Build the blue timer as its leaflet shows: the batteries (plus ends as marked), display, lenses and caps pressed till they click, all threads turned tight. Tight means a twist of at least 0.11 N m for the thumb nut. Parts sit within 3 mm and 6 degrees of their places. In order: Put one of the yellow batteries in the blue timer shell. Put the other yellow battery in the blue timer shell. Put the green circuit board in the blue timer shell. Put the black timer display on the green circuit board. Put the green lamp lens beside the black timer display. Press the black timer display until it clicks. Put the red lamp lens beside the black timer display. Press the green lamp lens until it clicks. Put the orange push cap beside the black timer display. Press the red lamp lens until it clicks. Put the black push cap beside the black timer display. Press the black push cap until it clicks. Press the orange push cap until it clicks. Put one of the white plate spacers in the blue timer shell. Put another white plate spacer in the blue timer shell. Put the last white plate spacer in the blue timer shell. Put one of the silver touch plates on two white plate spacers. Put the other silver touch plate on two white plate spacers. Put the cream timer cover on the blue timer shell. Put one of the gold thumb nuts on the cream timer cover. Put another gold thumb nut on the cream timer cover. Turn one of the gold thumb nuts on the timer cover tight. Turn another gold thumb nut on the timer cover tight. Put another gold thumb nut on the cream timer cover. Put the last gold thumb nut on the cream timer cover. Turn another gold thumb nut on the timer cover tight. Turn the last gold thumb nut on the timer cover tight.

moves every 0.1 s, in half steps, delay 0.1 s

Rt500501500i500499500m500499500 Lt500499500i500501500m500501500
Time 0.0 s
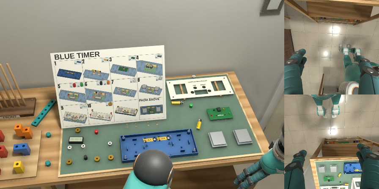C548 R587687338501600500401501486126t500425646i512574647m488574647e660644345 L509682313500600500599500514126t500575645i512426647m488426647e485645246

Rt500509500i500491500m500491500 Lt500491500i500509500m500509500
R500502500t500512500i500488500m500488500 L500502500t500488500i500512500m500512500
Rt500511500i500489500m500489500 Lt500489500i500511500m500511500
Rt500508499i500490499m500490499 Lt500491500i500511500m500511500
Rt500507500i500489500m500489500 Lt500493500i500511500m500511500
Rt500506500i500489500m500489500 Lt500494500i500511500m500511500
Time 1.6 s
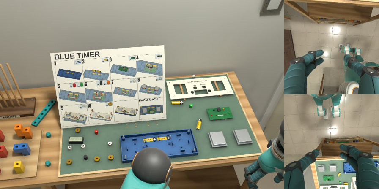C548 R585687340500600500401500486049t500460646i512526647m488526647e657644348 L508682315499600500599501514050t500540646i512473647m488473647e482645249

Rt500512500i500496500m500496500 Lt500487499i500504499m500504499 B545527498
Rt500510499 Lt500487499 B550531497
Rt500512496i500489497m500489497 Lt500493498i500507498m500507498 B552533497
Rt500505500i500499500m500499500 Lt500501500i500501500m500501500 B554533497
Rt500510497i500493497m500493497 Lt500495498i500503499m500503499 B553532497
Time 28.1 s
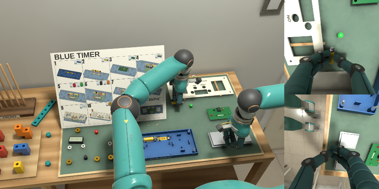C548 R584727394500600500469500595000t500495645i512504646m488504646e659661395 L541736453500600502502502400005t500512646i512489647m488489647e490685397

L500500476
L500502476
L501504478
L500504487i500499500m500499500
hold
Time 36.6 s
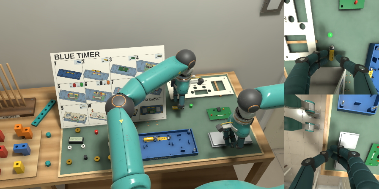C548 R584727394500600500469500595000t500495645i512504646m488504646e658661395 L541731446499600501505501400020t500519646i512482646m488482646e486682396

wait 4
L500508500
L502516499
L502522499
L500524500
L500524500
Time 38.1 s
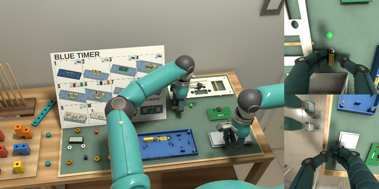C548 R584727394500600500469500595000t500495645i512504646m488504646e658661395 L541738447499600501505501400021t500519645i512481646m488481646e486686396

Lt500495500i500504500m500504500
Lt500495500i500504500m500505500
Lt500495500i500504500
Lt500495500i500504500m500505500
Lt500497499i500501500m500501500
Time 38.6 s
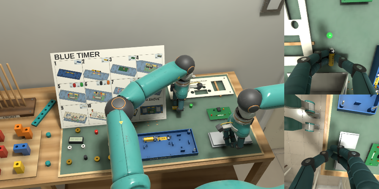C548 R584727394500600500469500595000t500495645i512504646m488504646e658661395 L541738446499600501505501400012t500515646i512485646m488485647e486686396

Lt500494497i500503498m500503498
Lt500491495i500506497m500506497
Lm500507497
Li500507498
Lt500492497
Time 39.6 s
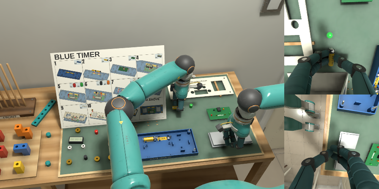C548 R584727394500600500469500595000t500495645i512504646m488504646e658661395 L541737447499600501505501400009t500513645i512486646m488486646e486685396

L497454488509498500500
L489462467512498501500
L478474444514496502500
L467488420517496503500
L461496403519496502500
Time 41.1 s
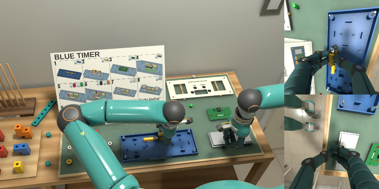C548 R584727394500600500469500595000t500495645i512504646m488504646e659661395 L525730407495594534512534407009t500513645i512486646m488486646e453677380

hold
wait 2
L500510500503500501500
L498520501
L498522501501500502500
L500518500
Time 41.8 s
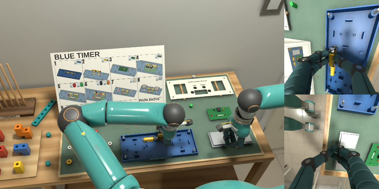C548 R584727394500600500469500595000t500495645i512504646m488504646e659661395 L525733408495594535512535407009t500513645i512486646m488486646e453678380

L500516500
L500514500
hold
L500502500
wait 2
Lt500496499i500504499m500504499
L500500500t500501500i500501500m500501500
L500498500t500502500i500498500m500498500
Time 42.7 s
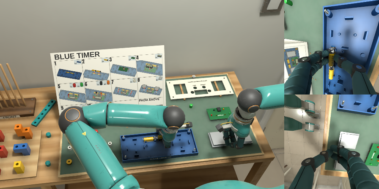C548 R584727394500600500469500595000t500495645i512504646m488504646e659661395 L525736408494594535512535407010t500513645i512486647m488486647e453680381

L500496500497498499500t500503500i500497500m500497500
L500490500488498499500
L501486502479500497500t500502500
L499484507464500495500t500502500
L497484512455500494500
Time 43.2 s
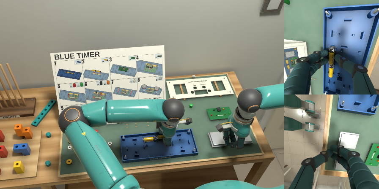C548 R584727394500600500469500595000t500495645i512504646m488504646e659661395 L525734408496597523513523404016t500516646i512483647m488483647e454679381

L500490509469500495500
hold
L500500500
L500500500500500500500
hold
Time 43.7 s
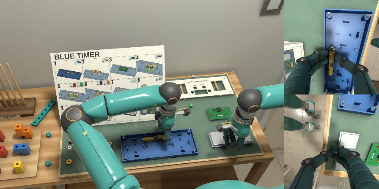C548 R584727394500600500469500595000t500495645i512504646m488504646e659661395 L525732408499600505513505401017t500518646i512483647m488483647e455680382

Lt500496500i500505500m500504500
L500502500t500495500m500505500
Lt500495500i500506500m500505500
L500502500t500495500i500506500m500505500
L500504500t500495500i500506500m500505500
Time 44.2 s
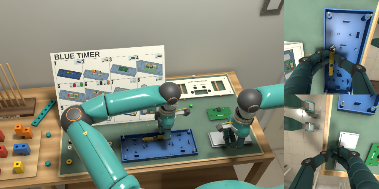C548 R584727394500600500469500595000t500495645i512504646m488504646e659661395 L525732409499600504513505401008t500513646i512488647m488487647e455680382

L500508500t500495500i500506500m500505500
L500510500t500495500i500505500m500506500
L499512498t500499499i500502499m500501499
L499516498t500497498i500503498m500503498
L497520499t500495498i500504498m500503498
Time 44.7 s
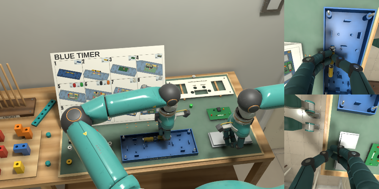C548 R584727394500600500469500595000t500495645i512504646m488504646e659661395 L525734409499600505513505401000t500508645i512493647m488492647e455681382

L499520498
L499514498
hold
hold
L498504501t500500499i500501499m500501499
L498494501t500513501i500488501m500488501
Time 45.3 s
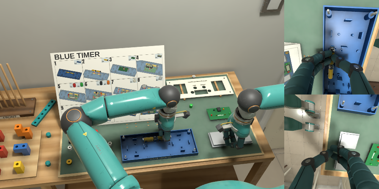C548 R584727394500600500469500595000t500495645i512504646m488504646e658661395 L525735408499600505513505401000t500507645i512493647m488492646e454682382

L498478501t500528501i500474501m500474501e504480500
L500462500t500531501i500469501m500470501
L500464500
L500476500t500511499i500488499
L500488500i500495499
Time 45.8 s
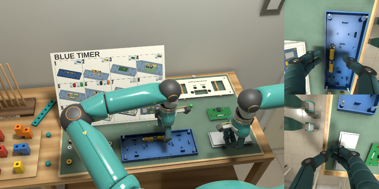C548 R584727394500600500469500595000t500495645i512504646m488504646e659661395 L524728408499600505513505401057t500538646i512464648m488464647e455678381

hold
hold
hold
L500500500 B500499503
B501498513
B502497528
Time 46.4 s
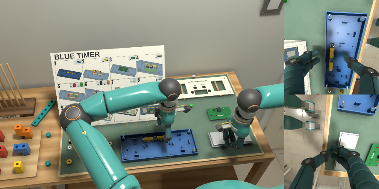C548 R584727394500600500468500595000t500495645i512504646m488504646e658661395 L524727408499600504514505401062t500540645i512461647m488461647e455677381

B503496542
B503495554
B504494562
B505493568
B505493572
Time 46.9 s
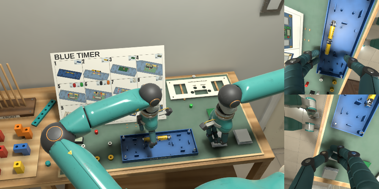C548 R568727399500600500451500587000t500495645i512504646m488504646e643661412 L507727401498600504533505406062t500540645i512461647m488461647e445677363

B505493572
B505493568
B504494561
B503495553
B503496541
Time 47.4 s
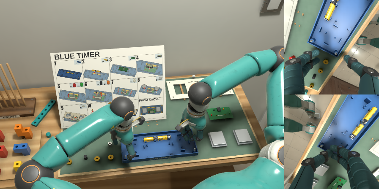C548 R546727400500600500430500572000t500495645i512504646m488504646e615661432 L486727386497600504556505417062t500540645i512461647m488461647e436677334

B502497528
R500500500 L500500500498500501500 B501499513
hold
hold
hold
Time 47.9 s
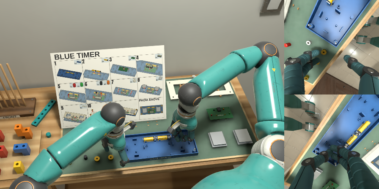C548 R540727399500600500425500567000t500495645i512504646m488504646e604661437 L481727381496600503561504421062t500540645i512461647m488461647e435677323

hold
R511500508t500501500i500501500m500501500 L488500508
R522502518500498500500t500483504i500517504m500517504 L475500514500494500500
R541502536500484500500t500459504i500538504m500538504 L470502516500458500500
R561504551500468500500t500447500i500552500m500552500 L469502519498420501500
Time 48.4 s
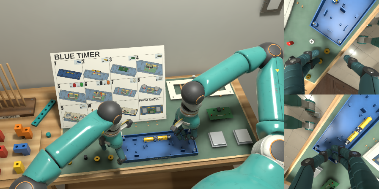C548 R543727402500600500424500565006t500488647i512511648m488511648e607662437 L478727383496600502566504425062t500540645i512461647m488461647e435677323

R576504564500458500500t500457497i500544497m500544497 L468500521499402503500
R584504571502452499500m500527496 L468500521499398503500e504488505
R587504574502448499500i500512497 L467502520501396502500
R587504574502448499500 L466502518501396502500
R587504572502448499500 L467502520501396502500
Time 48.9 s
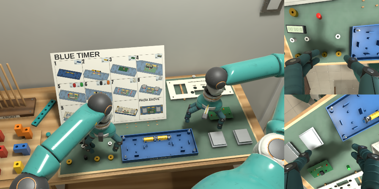C548 R565728420499600500404499528104t500439646i512560647m488560647e637668431 L469728389495600498599505509062t500540645i512461647m488461647e436676324

R582506568502450499500 L465500521501396502500
R569508558502458499500 L465500521501396502500e505492506
R552512544502468499500 L467502520501396502500e504492505
R530520526499478498500 L466502518501396502500e504492505
R512524512 L466500518501398502500
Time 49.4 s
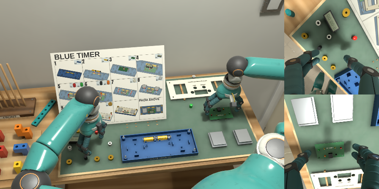C548 R584731435499600500401499490105t500438645i512561647m488561647e656671417 L460728394497600495546505588062t500540645i512461647m488461647e437675326

R504514505502496499500 L467500520502398504500
R500504500 L467502520504396503500
L465502521504396503500
L465502519503396501500
L466500518503396501500
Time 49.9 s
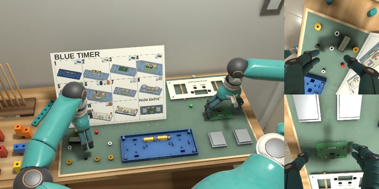C548 R585734436500600500401500487105t500438645i512561647m488561647e657671416 L450728400500600497452503588062t500540645i512461647m488461647e438674328

R500500500 L466500518504396503500
L469504519504396503500e505494506
L471508518503402501500e506494508
L479514512503428501500
L487520506503458501500
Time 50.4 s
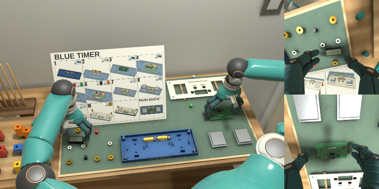C548 R585734436500600500401500487105t500438645i512561647m488561647e657671416 L442729405501600500401501512062t500540645i512461647m488461647e439674330

L495516503501482502500
hold
hold
hold
hold
hold
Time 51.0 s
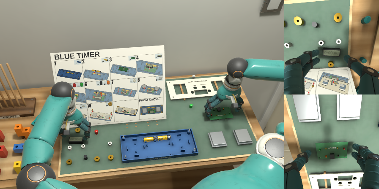C548 R585734436500600500401500487105t500438645i512561647m488561647e657671416 L441732405500600501400500500062t500540645i512461647m488461647e439675330

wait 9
R500508500 L501512497
R498516501498502501500 L500522496
R498524501 L501528497499498498500
R501526502 L500526500
R500522500 L500516500
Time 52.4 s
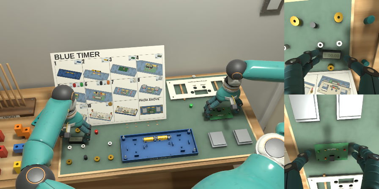C548 R585737436499600499401499488105t500438645i512561647m488561647e657671417 L441736405500600500400500499062t500540645i512461647m488461647e438676330

R500518500
R500512500
hold
hold
R500500500t500508500i500496500m500496500
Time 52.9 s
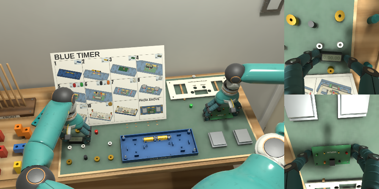C548 R585740436500600500401500487106t500438645i512561647m488561647e656672417 L441738405500600500400500499062t500540645i512461647m488461647e438677330

Rt500509500i500495500m500495500
Rt500508500i500495500
Rt500504500i500495500m500495500
Ri500495500m500495500
Rt500500501i500498500m500498500
R500500500
hold
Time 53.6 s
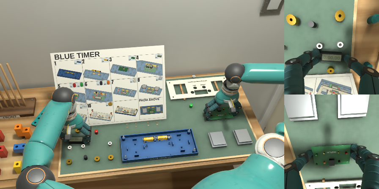C548 R585740436500600500401499487095t500442645i512555646m488555646e656672417 L441738405500600500400500499062t500540645i512461647m488461647e438677330

R500498500t500504500i500497500m500497500
R500488500t500504500
R499474498
R489464492
R475462483
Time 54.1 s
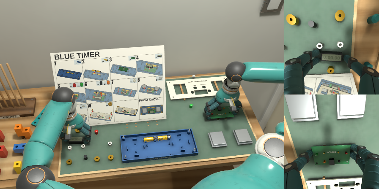C548 R585737436499600499401499487095t500442645i512555646m488555646e657671417 L441738405500600500400500499062t500540645i512461647m488461647e438677330

R455474470
R440488457
R433498452e439490544
R431500451
R430500453
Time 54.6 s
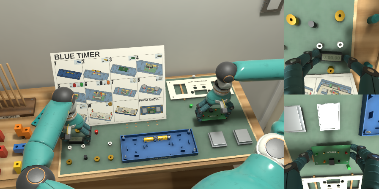C548 R572732427500600500401499487095t500442645i512555646m488555646e647670425 L441738405500600500400500499062t500540645i512461647m488461647e438677330

R431502451
R431500451
R431498451
R432500452e409488523
R432500452
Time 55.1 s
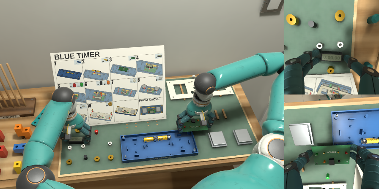C548 R552732414500600500401500488095t500442645i512555646m488555646e624668436 L441738405500600500400500499062t500540645i512461647m488461647e438677330

R429500452
R431500451
R432500452
R432500452e410490491
R437502454e420492489
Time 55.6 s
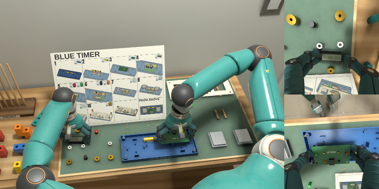C548 R533732401500600500401500488095t500442645i512555646m488555646e597666439 L441738405500600500400500499062t500540645i512461647m488461647e438677330

R446508461e431500488
R465518477e455506492
R484526490
R496516497
R500504500
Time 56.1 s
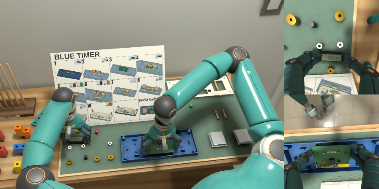C548 R521735393500600500401500488095t500442645i512555646m488555646e581666436 L441738405500600500400500499062t500540645i512461647m488461647e438677330

hold
hold
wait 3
R498508501501500497500
R498514501502500495500
R498514501503500496500
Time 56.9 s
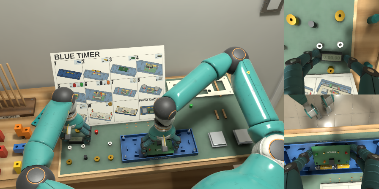C548 R521737393500600500401500487095t500442645i512555646m488555646e580667436 L441738405500600500400500499062t500540645i512461647m488461647e438677330

R500512500
hold
R500502500
hold
hold
R500496500
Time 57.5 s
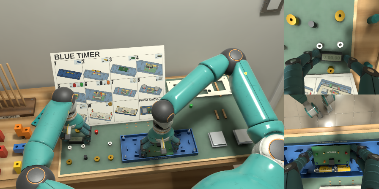C548 R521739393501600501401501488095t500443645i512555646m488555646e579668436 L441738405500600500400500499062t500540645i512461647m488461647e438677330

R500490500
R498486501
R500486500
hold
R500498500
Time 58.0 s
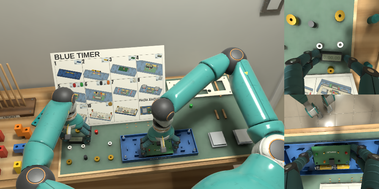C548 R521736393501600502401502487095t500443645i512555646m488555646e579667436 L441738405500600500400500499062t500540645i512461647m488461647e438677330

hold
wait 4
R500506500502500499500
R500512500504500500500
R500514500
R499512498
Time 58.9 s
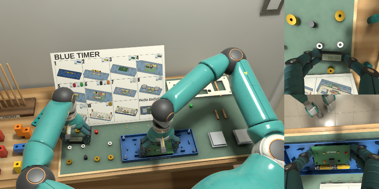C548 R521738393502600503401502488095t500443645i512555646m488555646e578667436 L441738405500600500400500499062t500540645i512461647m488461647e438677330

hold
hold
R502496499
R500490500
R500486500
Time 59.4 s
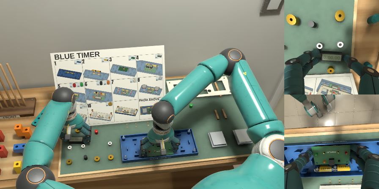C548 R521739393501600503401502488095t500442645i512555646m488555646e578668436 L441738405500600500400500499062t500540645i512461647m488461647e438677330

R500486500
hold
hold
hold
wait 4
R500506500
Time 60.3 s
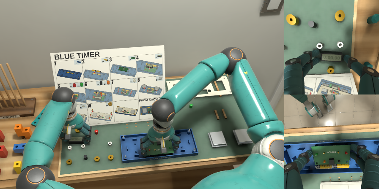C548 R521736393501600503401502488095t500442645i512555646m488555646e578666436 L441738405500600500400500499062t500540645i512461647m488461647e438677330

R500512500
R500514500
R500512500
hold
R500502500
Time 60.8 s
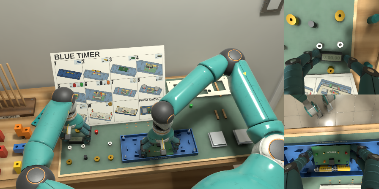C548 R521739393502600504401502487095t500442645i512555646m488555646e578668436 L441738405500600500400500499062t500540645i512461647m488461647e438677330

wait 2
R500496500
R500490500
R500486500
R500488500e503486496
R500492500
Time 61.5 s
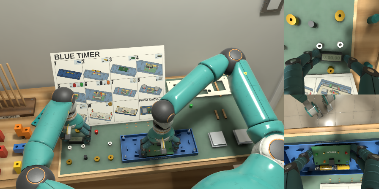C548 R521737393501600503401502488095t500442645i512555646m488555646e578667436 L441738405500600500400500499062t500540645i512461647m488461647e438677330

hold
hold
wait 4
R500506500500498500500
R500512500
R500514500
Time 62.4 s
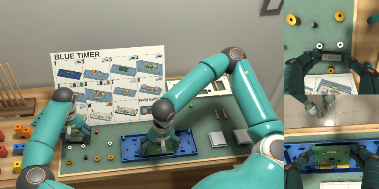C548 R521737393501600503401502487095t500442645i512555646m488555646e578666436 L441738405500600500400500499062t500540645i512461647m488461647e438677330

R498512501
hold
hold
hold
Rt500502500i500499500m500499500 Lt500495500i500505500m500505500
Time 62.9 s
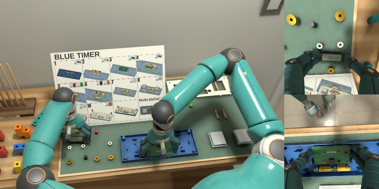C548 R521739393501600503401502487095t500442645i512554646m488555646e578667436 L441738405500600500400500499062t500540645i512461647m488461647e438677330

R501500502t500499500i500499500m500499500
R501498502t500498500i500502500m500502500 Lt500495500i500505500m500505500
R500496500t500497500i500503500m500503500 Lt500495500i500505500m500506500
R500490500t500497500i500504500m500504500 Lt500495500i500505500m500506500
R500484500t500499500i500505500m500504500 Lt500499500i500505500m500501500
R500474500i500503500 Lt500497499i500502499m500502499
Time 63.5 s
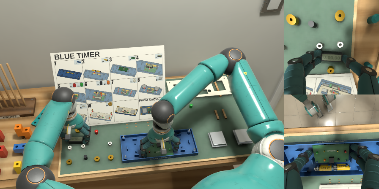C548 R521738393501600503401502487100t500439645i512557646m488557646e578667436 L441738405500600500400500499051t500535646i512466647m488467647e438677330

R499466498m500501500 Lt500493499i500504499m500505499
R500470500 Lt500489498i500506498m500507498
R500478500i500500501 Lt500490498
R500488500 Lt500490498i500507499m500508499
Lm500508499
